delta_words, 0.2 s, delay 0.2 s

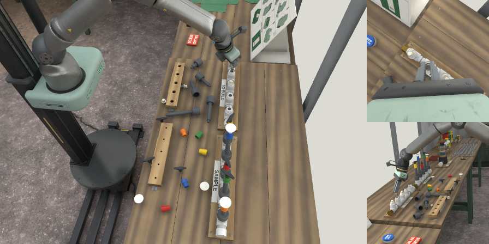R 168 834 895, 35 91 22, 53 0 -85, 11. Camera 959, -4 81 58, 100 5 0

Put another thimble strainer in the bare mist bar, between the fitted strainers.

R left 2 down 6 tipaway 0 close 11
